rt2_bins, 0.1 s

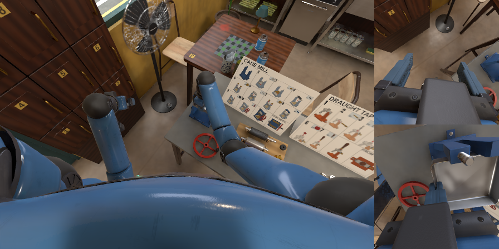R 550 -42 956, -1 0 -100, 87 -50 0, 2. L 445 314 1125, 55 15 -82, 26 -97 0, 94. Base. Camera 91 4 1708, 43 3 -90, 7 -100 0

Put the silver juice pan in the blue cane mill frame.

0 128 128 113 128 128 128 255 128 128 128 128 128 128 0 128 128 128
